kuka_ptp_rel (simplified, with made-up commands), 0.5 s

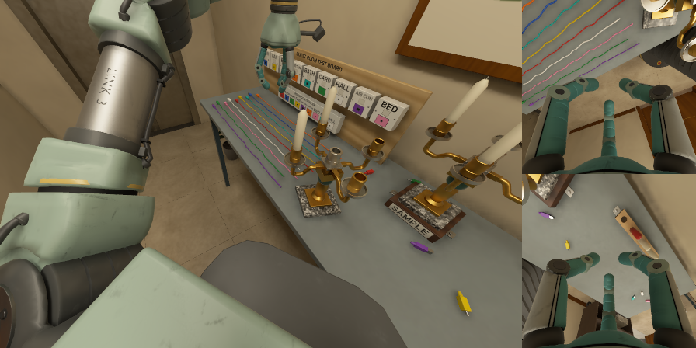R joints 141 63 -127 76 -119 130 -110, 448 -521 260, 0 0 -100, -32 -95 -1, 34, tips 0 -25 147, 22 12 146, -22 12 147. L joints 126 21 -118 53 -101 127 -141, 584 222 312, -2 3 -100, -56 -83 -1, 36, tips 0 26 147, 22 -13 146, -22 -13 147. Torso joints 325. Base. Camera 97 33 499, 61 30 -73, 44 -90 0

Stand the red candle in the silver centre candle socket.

R: PTP_REL {A1 -12.86, A2 2.43, A3 2.87, A4 -10.46, A5 2.97, A6 -11.90, A7 -4.75}
R: GRIP(33.4)
L: PTP_REL {A1 0.09, A2 0.04, A3 -0.04, A4 -0.02, A5 0.00, A6 0.08, A7 -0.11}
L: GRIP(35.7)
